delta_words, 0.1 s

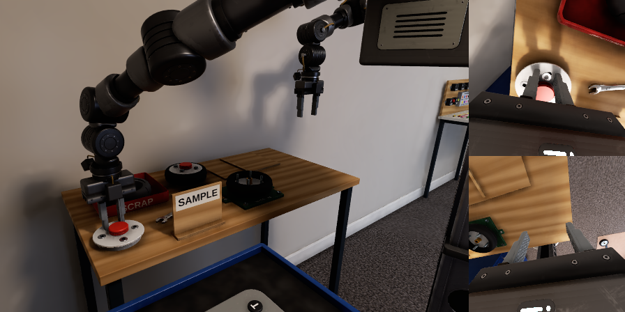R 280 188 1141, 0 100 0, 80 0 60, 70. L -294 383 655, 0 100 0, 77 0 64, 27. Base. Camera 1255, 0 30 95, 100 -1 0

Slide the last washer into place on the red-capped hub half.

R left 1 L down 1 B500500500
